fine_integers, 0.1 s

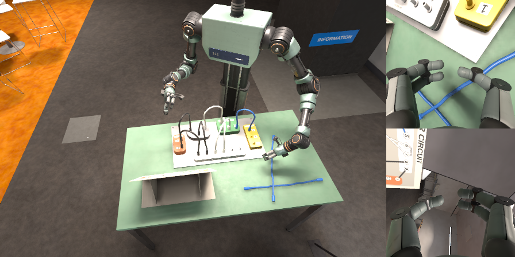R 529 -164 422, 90 44 -1, -17 36 92, 23, tips 0 -20 129, 12 19 131, -12 20 131. L 346 368 65, 14 -53 -83, -79 44 -42, 22, tips 0 20 129, 12 -19 130, -12 -19 130. Base. Camera 1110 297 1188, -54 -30 -78, -44 90 -4
52880,-16433,42241,5958,16200,12424,2294,0,-2044,12940,1152,1949,13096,-1151,1972,13092,34637,36824,6521,13515,-25566,8509,2239,0,2036,12901,1151,-1907,13027,-1152,-1920,13026,0,0,0

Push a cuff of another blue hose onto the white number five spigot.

53173,-16192,42149,5951,16224,12399,2290,0,-2028,12945,1152,1940,13104,-1152,1981,13084,34827,36990,6359,13513,-25533,8508,2253,0,1978,12876,1151,-1923,13029,-1152,-1937,13027,1755,1501,0
